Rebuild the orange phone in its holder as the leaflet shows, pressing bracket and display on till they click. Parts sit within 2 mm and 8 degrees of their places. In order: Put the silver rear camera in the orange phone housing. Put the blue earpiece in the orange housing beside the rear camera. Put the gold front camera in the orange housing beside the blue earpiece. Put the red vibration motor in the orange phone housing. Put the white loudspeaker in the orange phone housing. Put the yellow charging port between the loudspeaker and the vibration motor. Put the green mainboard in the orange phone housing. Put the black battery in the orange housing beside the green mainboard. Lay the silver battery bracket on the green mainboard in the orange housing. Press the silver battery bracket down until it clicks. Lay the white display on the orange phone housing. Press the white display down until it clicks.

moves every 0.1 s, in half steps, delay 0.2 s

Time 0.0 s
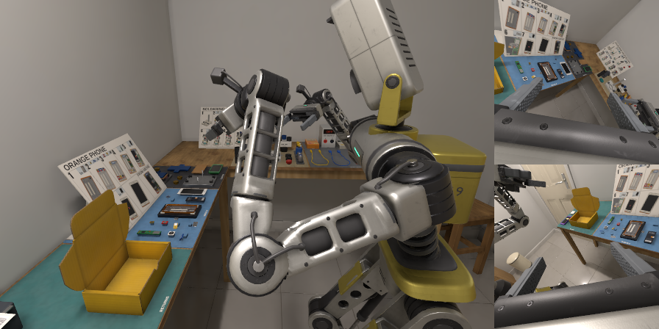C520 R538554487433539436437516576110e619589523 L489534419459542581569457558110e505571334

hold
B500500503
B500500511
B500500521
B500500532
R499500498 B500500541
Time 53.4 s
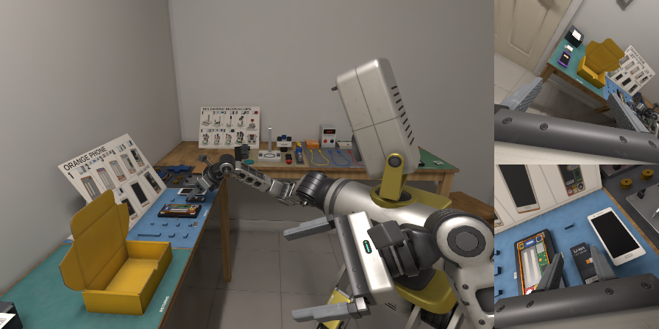C520 R443627508427566516521500598046e544629505 L517574332412542521501457590110e592611289

R503506505501488502500
hold
R500502500500498500500
hold
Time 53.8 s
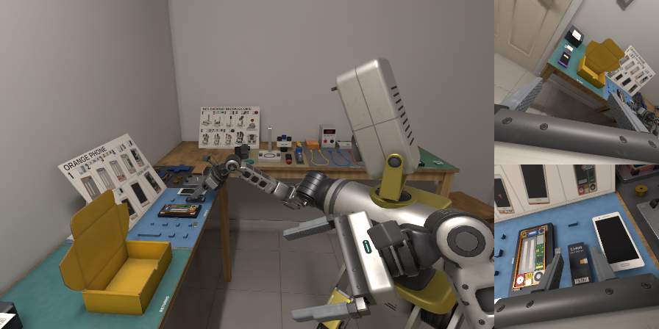C520 R444627509423564507509500600046e547631504 L517574332412542521501457590110e592610289

hold
R500506500
R499510498
R499514498
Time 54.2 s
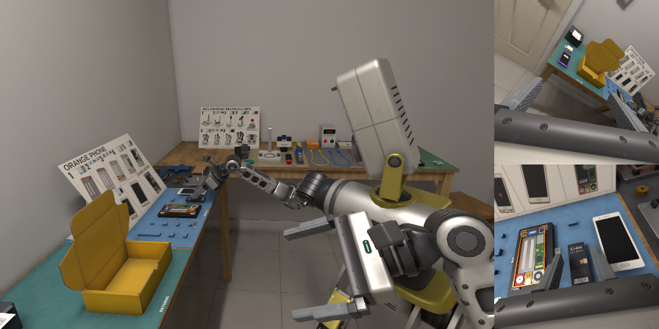C520 R444628509423564506508500600046e547631504 L517574332412542521501457590110e592610289

R500514500
R500510500
R500506500
R500504500
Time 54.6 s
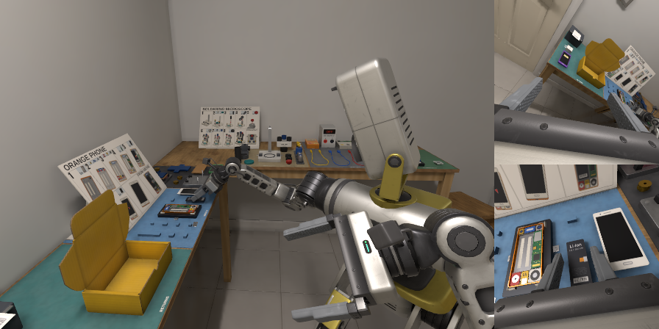C520 R444631509423564506508500600046e548632504 L517574332412542521501457590110e592610289

hold
hold
R500500500500500500484
hold
hold
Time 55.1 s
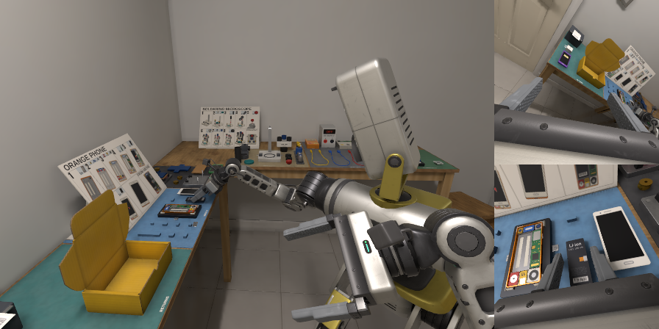C520 R444631509423564506508500600046e549632504 L517574332412542521501457590110e592610289

hold
R500498500
R498488494
R492476486
R483472465
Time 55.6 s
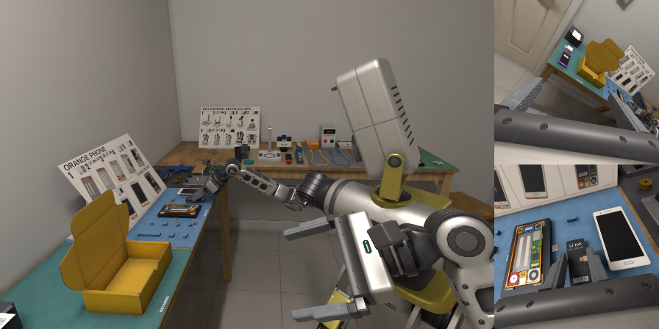C520 R444631509423564506508500600033e548632504 L517574332412542521501457590110e592610289

R472474442
R463484426
R462494421
R466504431500502500500
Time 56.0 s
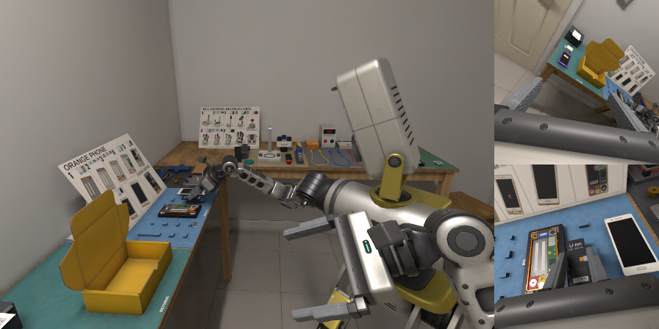C520 R439625499423564506508500600033e540628505 L517574332412542521501457590110e592610289

R474508445
R484510467
R492510486
hold
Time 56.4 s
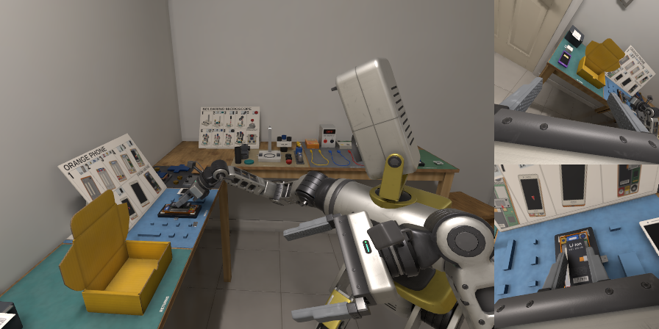C520 R432626485423564507509500600033e533626504 L517574331412542521501457590110e592610289

hold
R500500500
hold
hold
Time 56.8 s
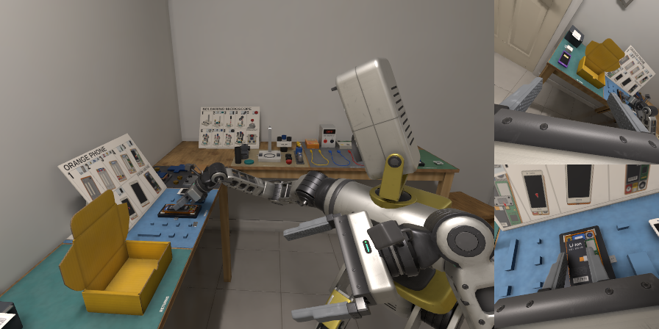C520 R432628484423564507509500600033e533626504 L517574332412542521501457590110e592610289

R500504500500498500500
R500508500
R500508500500498500500
R500506500500498500505
hold
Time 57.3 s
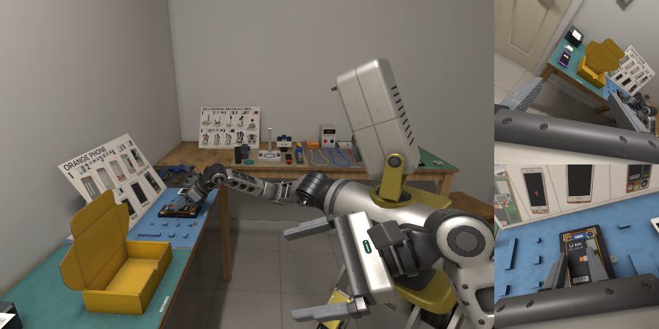C520 R431629484423564506508500600033e534626504 L517574332412542521501457590110e592610289

hold
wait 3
R500498500
R500496500500500500474
R502494499
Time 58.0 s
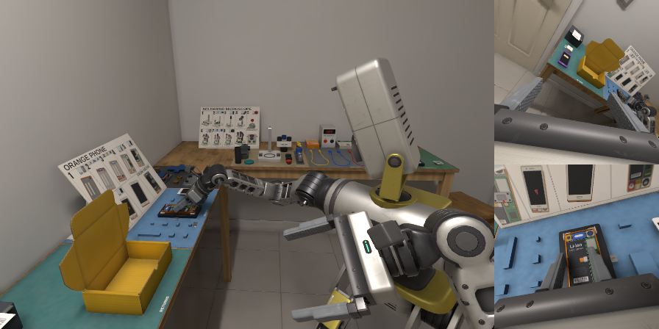C520 R432629484423564506507500600038e534627504 L517574332412542521501457590110e592610289

hold
hold
hold
R500506500
R500510500
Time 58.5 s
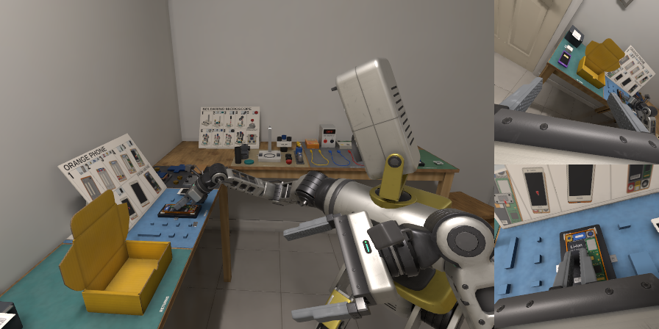C520 R432628484423564506507500600012e534626504 L517574332412542521501457590110e592610289

R500514500
R500516500
R501518502
R501520502
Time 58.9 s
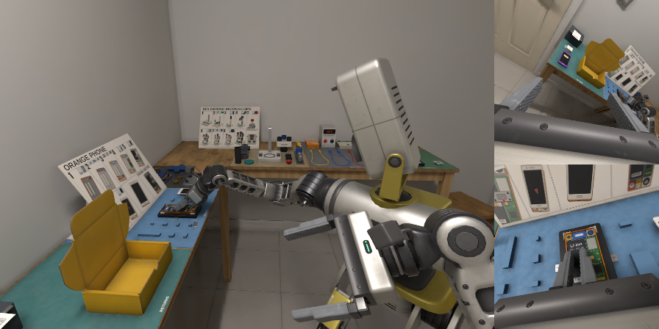C520 R432630484422563506507500600012e535627504 L518574331411542521501457590110e592610289

hold
R501522502
hold
hold
R500508503
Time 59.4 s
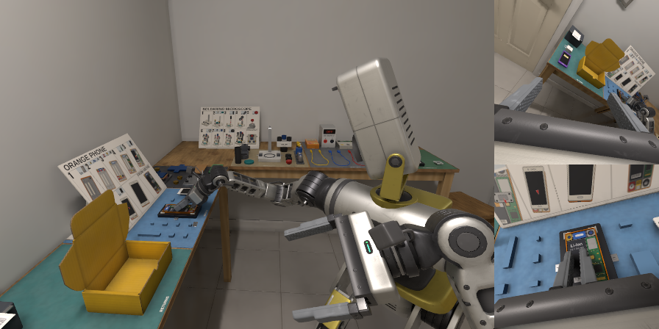C520 R432630484421562506507500600012e535628504 L518574331411542521501457590110e592611289

R502494499499500491500
R513482484498500480500
R528474466499498467488e454448510
R537482455496496456500
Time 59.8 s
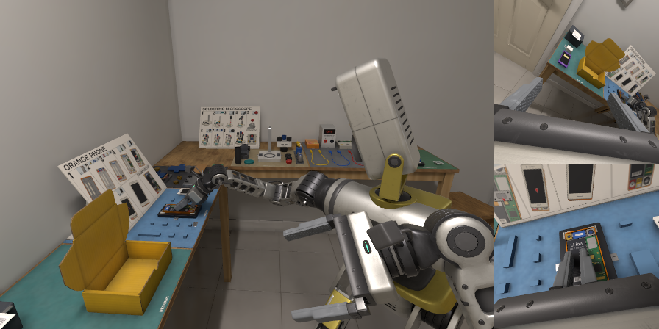C520 R433628482427568505507500600012e532625505 L517574332412542521501457590110e592610289

R541494450497496451500
R542498449499496450500
R542502449498494448500
R543506450496494449500
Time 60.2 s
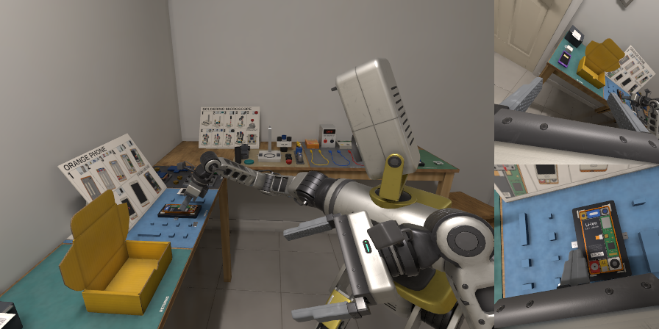C520 R442626472455589502504500600000e519612505 L517574331412542520501457590110e592610289

R543510450498496452500
R538514456500496458500
R529516468500498466500
R518514480500498478500
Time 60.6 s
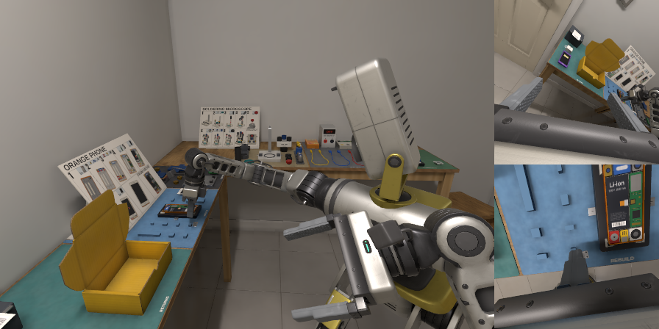C520 R451628461489599500500500600000e510601501 L517574331412542521501457590110e592610289

R508512490499498491500
hold
R500502500500500500500
R500500500
